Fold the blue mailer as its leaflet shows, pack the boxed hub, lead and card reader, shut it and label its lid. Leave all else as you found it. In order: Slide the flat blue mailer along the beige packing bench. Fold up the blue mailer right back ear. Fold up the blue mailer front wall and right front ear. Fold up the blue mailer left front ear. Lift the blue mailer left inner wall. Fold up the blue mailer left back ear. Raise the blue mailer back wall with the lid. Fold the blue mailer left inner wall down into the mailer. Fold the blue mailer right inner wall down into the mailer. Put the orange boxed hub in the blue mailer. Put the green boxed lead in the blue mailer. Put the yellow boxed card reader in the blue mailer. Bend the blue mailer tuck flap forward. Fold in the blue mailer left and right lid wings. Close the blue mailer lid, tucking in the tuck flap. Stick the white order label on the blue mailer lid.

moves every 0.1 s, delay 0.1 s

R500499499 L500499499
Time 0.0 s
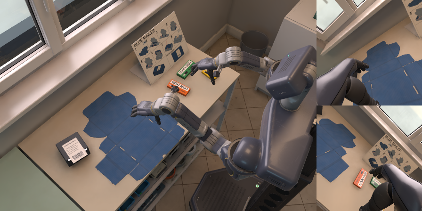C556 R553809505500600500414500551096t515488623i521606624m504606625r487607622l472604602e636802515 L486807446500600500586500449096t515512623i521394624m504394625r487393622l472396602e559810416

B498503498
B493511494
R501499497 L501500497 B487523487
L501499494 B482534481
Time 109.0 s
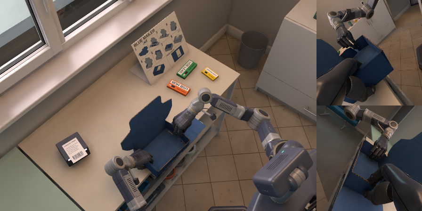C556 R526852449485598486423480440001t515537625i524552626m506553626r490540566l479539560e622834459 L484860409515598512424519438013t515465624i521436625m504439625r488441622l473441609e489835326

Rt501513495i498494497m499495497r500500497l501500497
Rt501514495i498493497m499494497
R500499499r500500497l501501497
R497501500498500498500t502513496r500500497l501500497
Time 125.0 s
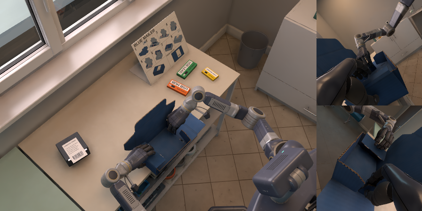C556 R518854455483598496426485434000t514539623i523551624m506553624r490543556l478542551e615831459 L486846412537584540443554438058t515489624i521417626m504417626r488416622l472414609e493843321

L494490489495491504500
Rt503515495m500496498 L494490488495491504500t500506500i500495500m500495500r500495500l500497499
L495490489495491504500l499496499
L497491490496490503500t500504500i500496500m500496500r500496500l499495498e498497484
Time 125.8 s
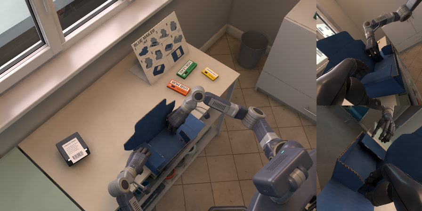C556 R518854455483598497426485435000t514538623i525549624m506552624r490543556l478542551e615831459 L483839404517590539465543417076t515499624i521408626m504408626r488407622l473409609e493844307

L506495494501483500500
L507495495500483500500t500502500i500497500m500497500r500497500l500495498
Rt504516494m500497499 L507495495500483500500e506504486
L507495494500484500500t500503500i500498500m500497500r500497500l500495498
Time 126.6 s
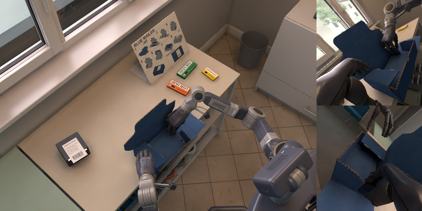C556 R518854455483598497426485435000t514538623i525550624m506553624r490543556l478542551e615831459 L488835399494590543511544411089t515505624i521402626m504402626r488401622l472402606e500851296

L510497498500483500500
L510498499500483500500t500502500i500497500m500498500r500497500l500496498
L510499499500483500500
L510500500500483500500t500502500i500498500m500497500r500498500l500498499
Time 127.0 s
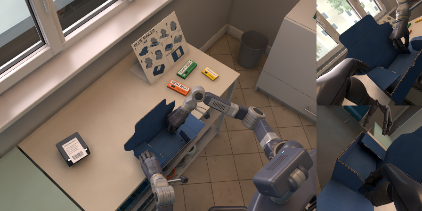C556 R518854455483598497426485435000t514538623i525550624m506553624r490543556l478542551e615831459 L492834398482590540536544418095t515508624i522398625m504399626r488398622l472399604e501852299

Rt505515495i495487493m500497499 L510500501499483500500e492495519
L510499501499483500500t500502499i500498499m500497499r500497500l500498499e490492522
L510499501500483501500e491492526
R501504500i501488494 L510500501500483501500t500503499i500495499m500498500r500497500l499498499
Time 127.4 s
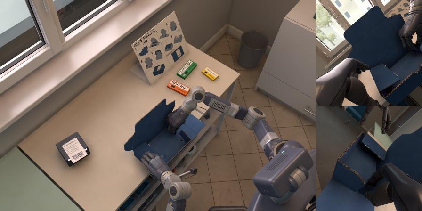C556 R518854455483599496426485434000t513539623i519551624m507553625r490543556l478542551e615831459 L495834399474590535554543428096t515509624i521399626m504396625r488395622l472397603e498851306

L510500501500483500500m500498500
L508500501500486500500
Ri496486493 L505500500500492500500
hold
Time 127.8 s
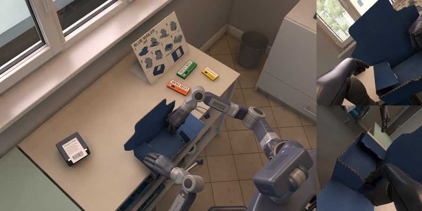C556 R518854455483598496426485435000t515539623i522551624m507553625r490543556l478542551e615831459 L499834399467590528569544442096t515512623i522394624m504394625r488393622l472396602e496848320

hold
Rt506514495i503489495m499491495
hold
Ri501487494
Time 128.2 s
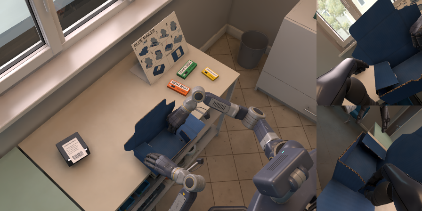C556 R518854455483598496426485435000t514539623i521551624m506553625r490543556l478542551e615831459 L499834399467590528569544442096t515512623i522394624m504394625r488393622l472396602e496847320

hold
Lr500504500
Li501500500m501500500r500528499l501512505
Li502500500m502500500r501556482l505543503
Lm502500500r502556456l507562480
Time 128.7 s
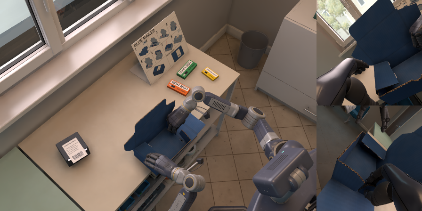C556 R518854455483598497426485435000t515539623i524550624m507552625r490543556l478542551e615831459 L499834399467590528569544442096t515512623i522394624m504394625r488403623l472399604e496847320

Lr502534452l506547455
Lr501510469l502519458
hold
Ll501500496
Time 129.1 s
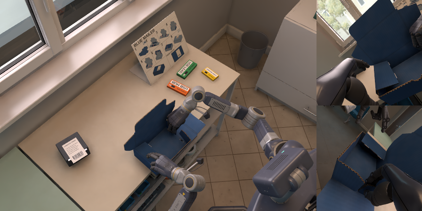C556 R518854455483598497426485435000t515539623i524550624m507552625r490543556l478542551e615831459 L499834399467590528569544442096t515512623i523394624m506394625r490460573l479462567e496847320

Lr501500498l500500498
Lr501500498l500500498
Lr500500498
Lr500499497
Lr500500498
Lr500500498
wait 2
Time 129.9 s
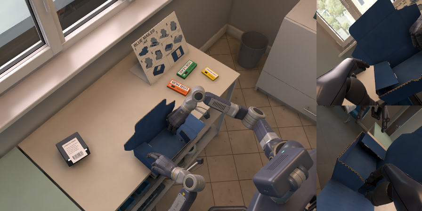C556 R518854455483598497426485435000t515539623i524550624m507552625r490543556l478542551e615831459 L499834399467590528569544442096t515512623i523394624m506394625r490460566l479461560e496847320

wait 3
L496510508500504501500t500499500i500501501m500502500
L492520516500507501500t500498501i500502501
L490520517500506500500m500502500e506510485
L491515515500505500500t500498501i500502501m500502500e503504490
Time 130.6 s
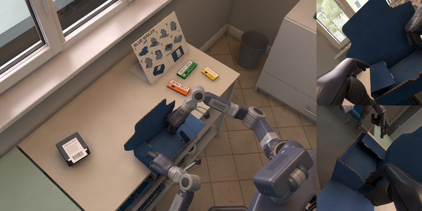C556 R518854455483598497426485435000t515539623i524550624m507552625r490543556l478542551e615831459 L496840403468590530565544438096t515511623i523395625m506395625r490460566l479461560e498850317

L491510513499504499500
L491506511498503498500t500497500
L493506508496501496500t500498501i500501500m500501500
L494507504495498494500t501497501
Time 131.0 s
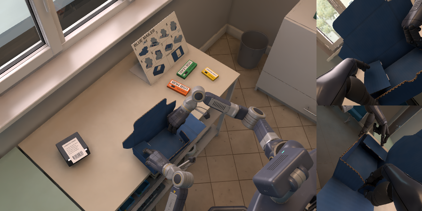C556 R518854455483598497426485435000t515538623i524550624m507552624r490543556l478542551e615831459 L493844409472591529563540433096t514510623i523398625m506397625r490460566l479461560e498851315

L496505501496495496500
L497502499499493498500
L498501497500492499500
L497501497499492500500t500499500
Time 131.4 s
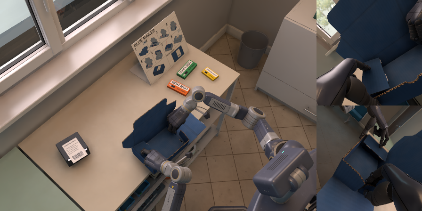C556 R518854455483598497426485435000t515538623i524550624m507552624r490543556l478542551e615831459 L491846409475594523571534438094t515508624i523402627m506397625r490460566l479461560e497849320

L497501497499492500500m500502501
L498502497499493499500
L498502498500495499500m499503501
hold
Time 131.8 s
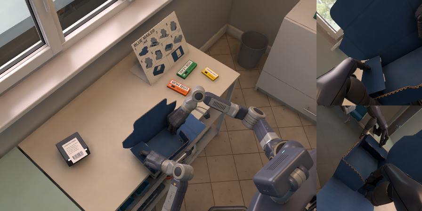C556 R519854455483598496426485435000t515538623i524550624m507552624r490543556l478542551e615831459 L490846408473594520576534445094t515508624i523402627m508396625r490460566l479461560e497849323

Li501495498m498504501
Li501494498m498505501
Lt500498500i500496498
L499502499499499499500t500492502i500497500m499504501l500500499
L498503500498498499500t500483503i500503501m499508501r500500498l501500498
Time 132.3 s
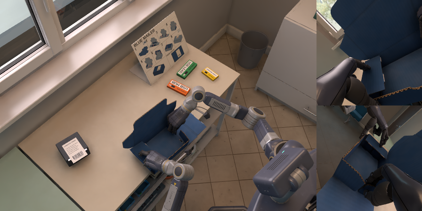C556 R518854455483598496426485435000t515538623i524550624m507552624r490543556l478542551e615831459 L490846408472594520576534445094t515507624i524401626m507396625r490460566l479461560e497849323

L498503501499497498500t500471502i499509502m499515501r500500497l501500497
L499503501499497498500t501461499i499516503m499521500r500500497
L498503501499497498500t502459496i499517502m499524500r500500497l501500497
L498504501t504461494i499517501m499524499r500500497e498497503
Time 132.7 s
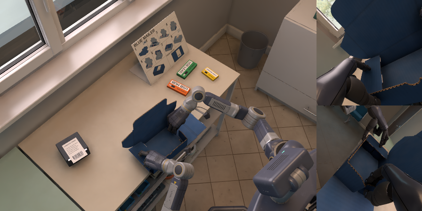C556 R518854455483598497426485435000t515538623i524550624m507552624r490543556l478542551e615831459 L490846408472594518578533447078t513494626i523405627m507398625r490460563l479461557e497848324

Re501498501 L498507501498498497500t505471494m499519499r500500497l500500498
L498508501497498495500t505475495i499510499m499517499r500500497l500500498
Lt506483497i499507499m499513500l500499498
L499510500497499495500t506493499i500502499m499508501r500499498l500499498
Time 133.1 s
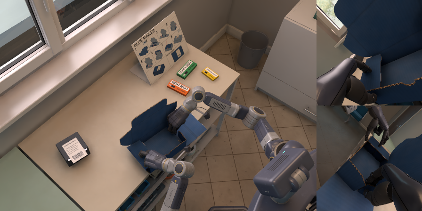C556 R519854455483598497426485435000t515538623i524550624m507552624r490543556l478542551e615830459 L489845408472594517580533449061t510484626i523411628m507405624r490461560l479461554e496847325

L499510500497499495500t505500500i500499500m499505502r500499498l500499498
Lt505504500i500497500m499503502
Lt505499499i500503499m499509501r499499499l500499499
Lt503500499i500503499m499508501r499498500
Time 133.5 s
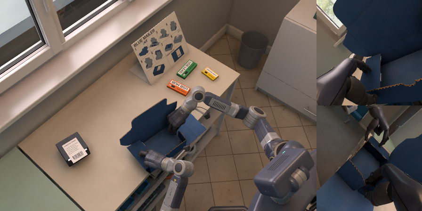C556 R519854455483598497426485435000t515538623i524550624m507552624r490543556l478542551e615830459 L489845408473595516580532449065t512486625i523410627m507404624r491460557l479460552e496847326

Rt504511496i497490495m499494496 Lt502502499i500501499m500507501l500499501
R500501499t501504499i499497499m500498499 Lr500499502l500500502
R500499499t500499500i500501500m500501500 Lt501501500r500500503l501501503
R502496498498502499500t500498500i500502500m500502500 Lr500501504l501501503
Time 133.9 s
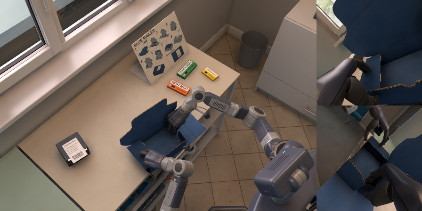C556 R519854455483599497426485435000t515537623i524551624m507552624r490543556l478542551e615830460 L489846409473595516580532450067t515489624i523411626m507405623r490458558l478459553e496847326

R503492497496504498500t500501500i500500499m500500499 Lt500501500l501501503
R504490497496504498500t500499500i500501500m500501500 Lt500512500i500493500m500498502r500501503
R504491498496505498500t500494500i500508500m500509500r500499501l500499501 Lm500498502l500500502
R505494496494507498500t500486500i501514501m500516500r500500503 Lt500506500i501499500m500503502r500500502l500500502
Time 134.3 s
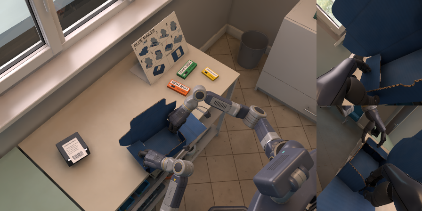C556 R520851454485599493422484439003t515535624i524553624m507555624r490543556l478542551e616830460 L489846408473595516581531450076t515496625i523407626m506404623r490459563l479460556e496847326

R507496493492508497500t500494500i500507501m500507500r500499504l500499504 L500509501t500505500i501497499m501500502r500500502
R508498492491509496500t500494500i499509501m500506501r500497505l501497505 Lr500500502l500500502
R507498492492509496500t500499501r500498506l501498505 Li500496500m501500503r500500502
R504499495r500499505l501499504 Li500499500
